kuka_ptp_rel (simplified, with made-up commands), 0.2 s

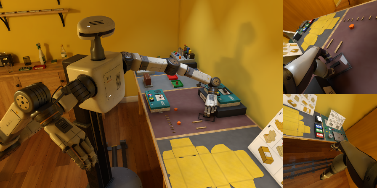R joints -50 71 96 119 93 -98 10, 326 -502 422, 0 0 -100, 100 0 0, 96, tips 15 -12 123, 21 106 124, 4 106 125, -13 107 122, -28 104 102. L joints 68 46 -93 31 -44 79 67, 572 457 40, 0 0 -100, -10 100 0, 23, tips 15 -28 124, 23 -66 125, 6 -66 125, -10 -40 66, -21 -39 59. Torso joints 750. Base. Camera 731 -831 891, -41 78 -48, 90 44 -5

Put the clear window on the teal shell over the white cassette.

L: PTP_REL {A1 0.00, A2 0.18, A3 0.01, A4 0.27, A5 -0.01, A6 -0.07, A7 0.06}
L: GRIP(23.5)
